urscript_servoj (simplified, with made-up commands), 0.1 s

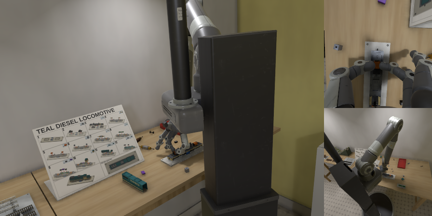R joints 9 53 13 141 -35 -10 14, 309 105 39, -11 27 -96, 91 42 1, 9, tips 0 -19 158, 30 95 176, 0 13 160, -30 95 176. Torso joints 961. Base. Camera -765 371 596, 94 -20 -29, -23 -97 -9
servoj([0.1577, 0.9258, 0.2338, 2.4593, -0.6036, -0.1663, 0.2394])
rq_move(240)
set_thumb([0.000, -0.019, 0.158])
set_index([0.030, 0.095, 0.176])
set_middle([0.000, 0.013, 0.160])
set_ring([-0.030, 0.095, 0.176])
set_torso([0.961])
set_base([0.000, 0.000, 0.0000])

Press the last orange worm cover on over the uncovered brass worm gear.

servoj([0.1597, 0.9235, 0.2358, 2.4606, -0.6042, -0.1638, 0.2397])
rq_move(233)
set_thumb([0.000, -0.022, 0.158])
set_index([0.030, 0.096, 0.175])
set_middle([0.000, 0.015, 0.160])
set_base([0.000, 0.000, -0.0003])
